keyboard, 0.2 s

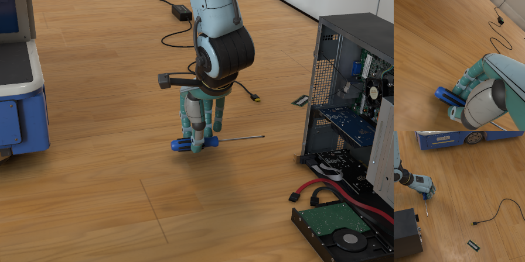R 9 532 953, 0 100 0, -23 0 97, 21, tips 18 37 148, 25 76 149, 4 76 149, -15 73 145, -33 73 130. Camera 573, 1 47 88, 100 -3 0

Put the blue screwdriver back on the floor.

> x21
